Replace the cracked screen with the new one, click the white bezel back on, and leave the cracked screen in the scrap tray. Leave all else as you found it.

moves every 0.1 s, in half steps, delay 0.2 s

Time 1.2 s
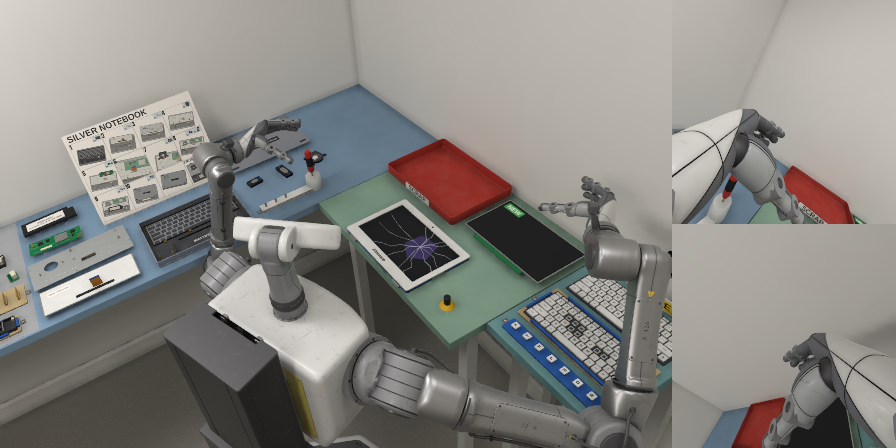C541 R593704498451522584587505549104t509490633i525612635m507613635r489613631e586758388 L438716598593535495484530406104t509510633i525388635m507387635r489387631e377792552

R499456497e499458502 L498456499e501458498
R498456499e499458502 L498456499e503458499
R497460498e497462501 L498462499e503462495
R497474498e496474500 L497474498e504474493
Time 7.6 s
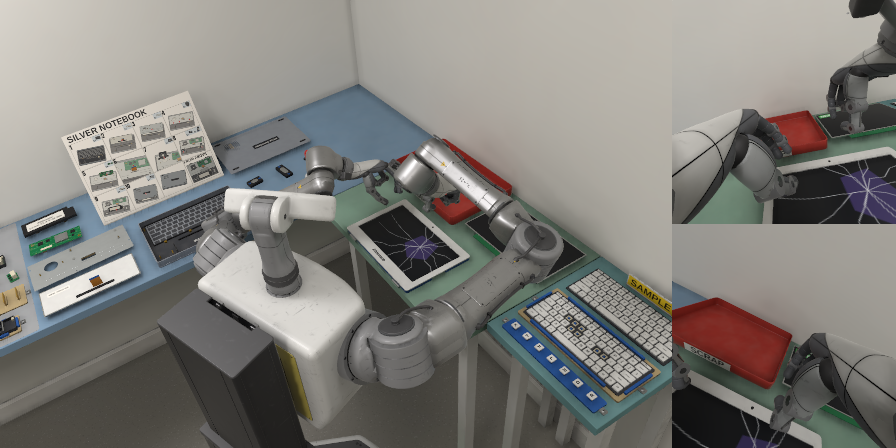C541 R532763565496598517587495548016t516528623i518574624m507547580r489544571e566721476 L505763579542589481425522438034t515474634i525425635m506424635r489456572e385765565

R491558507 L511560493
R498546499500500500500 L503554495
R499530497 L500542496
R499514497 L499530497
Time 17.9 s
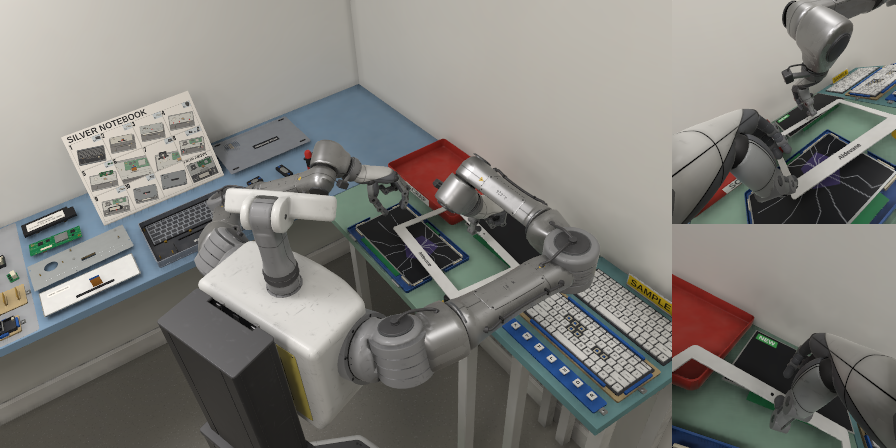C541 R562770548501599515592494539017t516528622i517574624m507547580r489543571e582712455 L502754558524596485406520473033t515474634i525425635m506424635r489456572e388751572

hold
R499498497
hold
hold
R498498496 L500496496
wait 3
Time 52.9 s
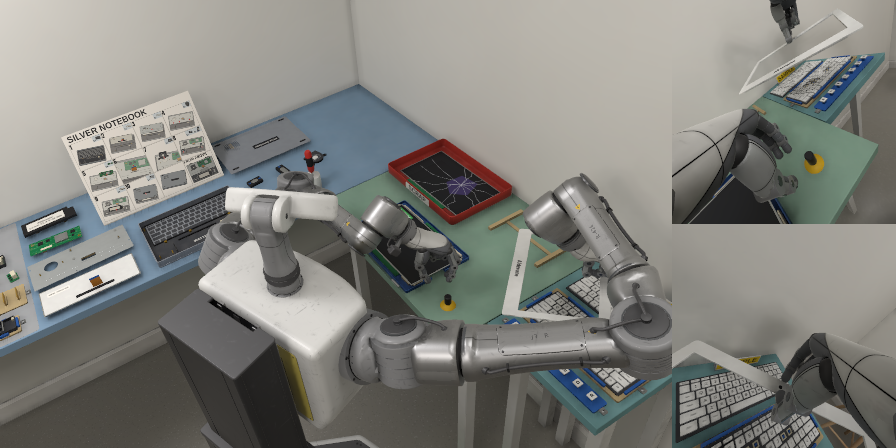C541 R611746476517598508593487467006t517535623i518566624m507549568r489547560e590693396 L522769511506599487401504489033t515474634i526424635m507424635r489456571e426742575

R459496597507476500500 L445496600494504494500
R457496600509476501500 L445496600492504493500
R452496600510476499500 L443496599492504493500
R448498595507476500500 L444494602494502494500
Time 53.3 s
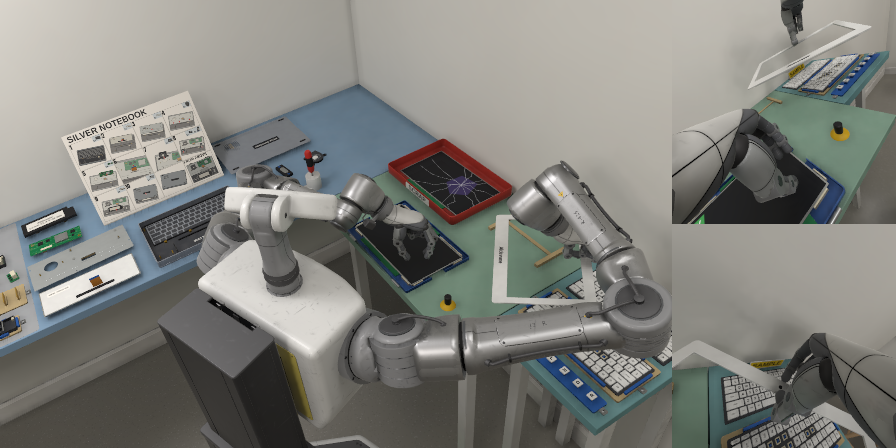C541 R604745492515598514597488478006t517535623i519566624m507549568r489547560e592695406 L513769530509598482401507491033t515474634i526424635m507424635r489456571e406738578

R441502591504476500500 L445494600494502494500
R436506588503478502500 L447494601493504496500
R432508587502478501500 L447496601493504496500
R433510586501478503500 L447494601494504494500
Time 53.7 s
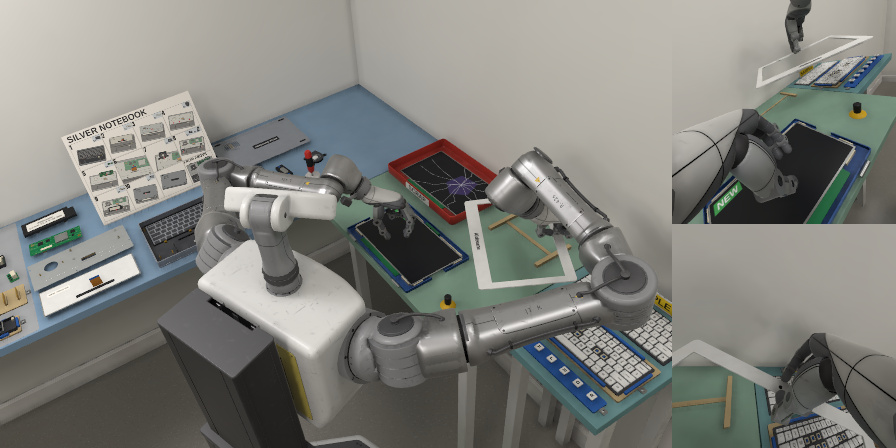C541 R594745512513597520599488495006t517535623i519566624m507549568r489547560e591697422 L501768550513597477401511493033t515474634i526424635m507424635r489456571e383729577

R431510585501478503500 L446496598494504494500
R429512581501478503500 L446494598494504494500
R426518574502478501500 L446496598493504496500
R421526570502480501500 L447496594495504497500
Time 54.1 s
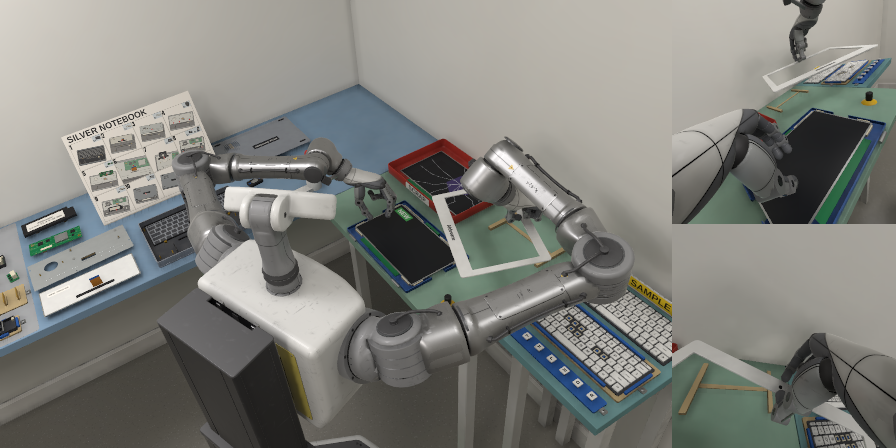C541 R578748533507597522599490512006t517535623i519566624m507549568r489547560e587700443 L489767574516594472401516496033t515474634i526424635m507424635r489456571e368719573

R418530563502480504500 L450494591496504495500e498506499
R418532560501480505500 L458496575496504495500
R418534560501480503500 L470496554497502498500
R419538559501480503500 L484498528
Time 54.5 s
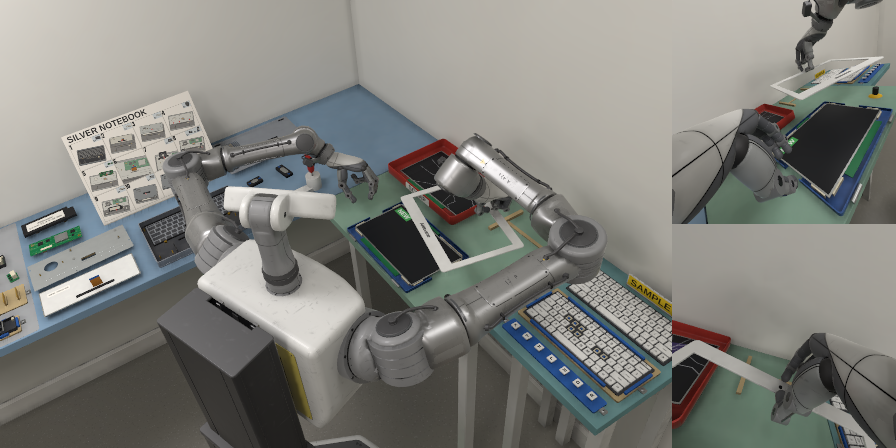C541 R561754548502597523596492526006t517535623i519566624m507549568r489547560e580704457 L478766594519592467402520497033t515474634i526424635m507424635r489456571e366719572

R418542556501482503500 L494496510
R422550549500482504500t503510496i501491496e459542557 Le508506502
R425558544500484504500e460546551
R434564533501486503500e465550540 L500500496500500500500e505500503
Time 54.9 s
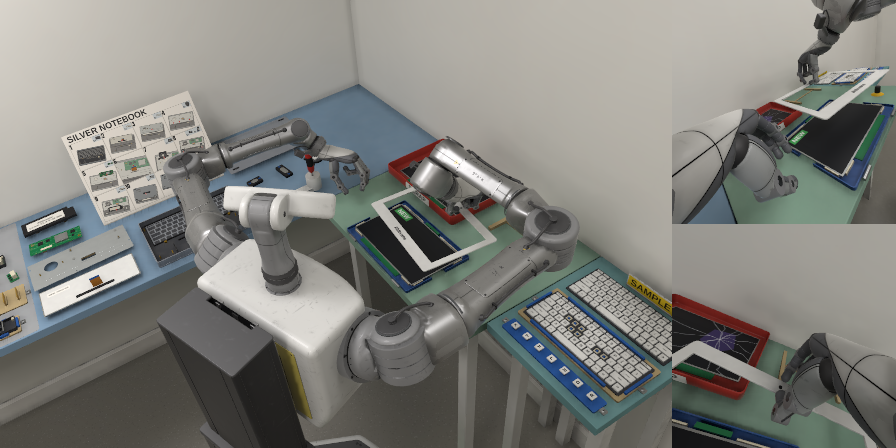C541 R546761559498598522592493538006t517535623i519566624m507549568r489547560e574707467 L475766600520592466402520498033t515474634i526424635m507424635r489456571e367720572

R447566522501490503500 Le505498503
R462552512501492503500
R479536504
R489518498502498501500
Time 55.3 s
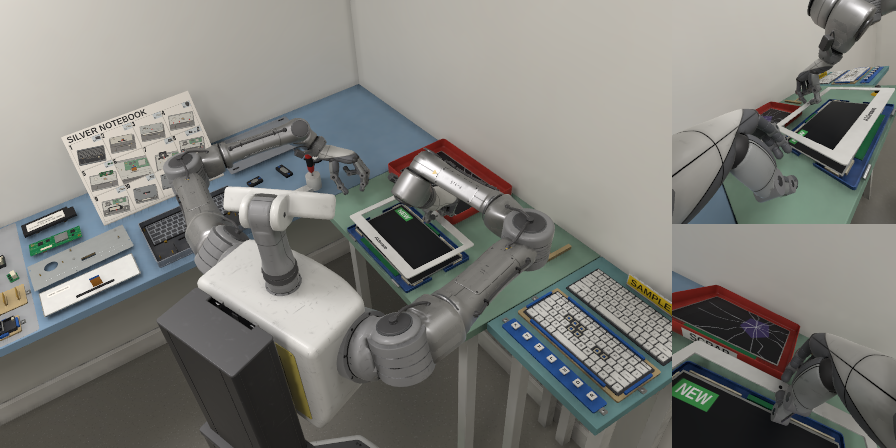C541 R531776567494598520588496547006t517535623i518566624m507549568r489547560e566718477 L475766600520592466402520498033t515474634i526424635m507424635r489456571e367720573

hold
hold
R502498497
hold
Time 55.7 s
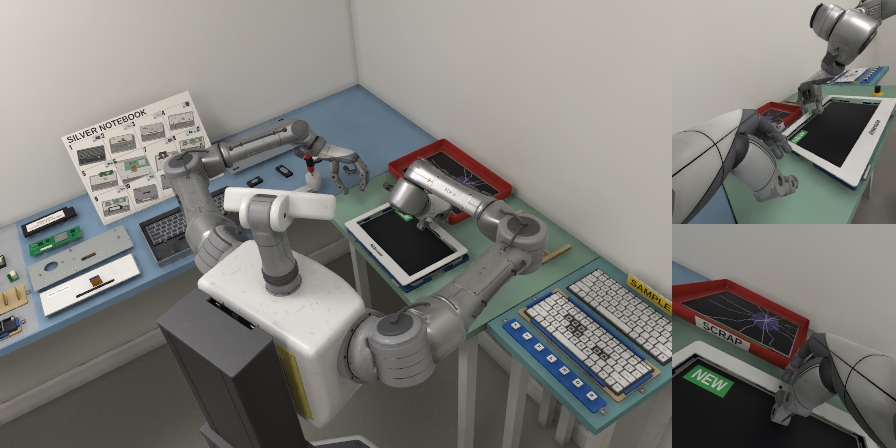C541 R528780568493598521587496549006t517535623i518566624m507549568r489547560e565720478 L475766600520592466402520498033t515474634i526424635m507424635r489456571e367720573

hold
hold
R503498495 L503496495
hold
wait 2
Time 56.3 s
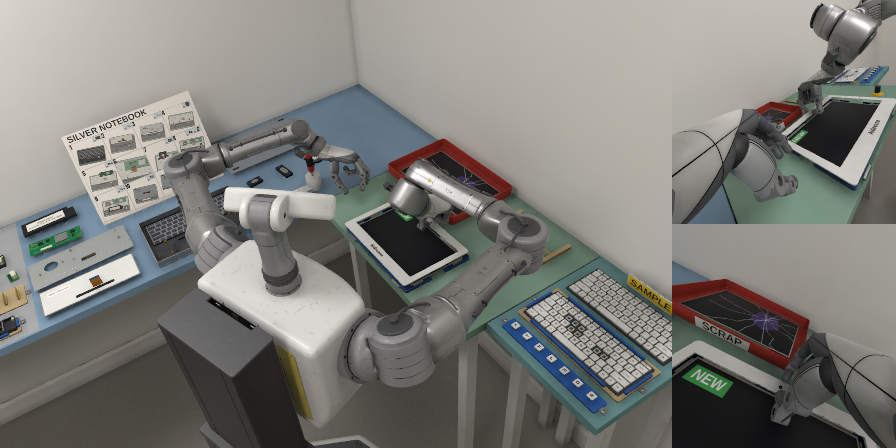C541 R529780568493598521587496549006t517535623i518566624m507549568r489547560e565720477 L475766600520592466402520498033t515474634i526424635m507424635r489456571e367720573

R500500496
R502504497
R504510498502498501500
R504512498
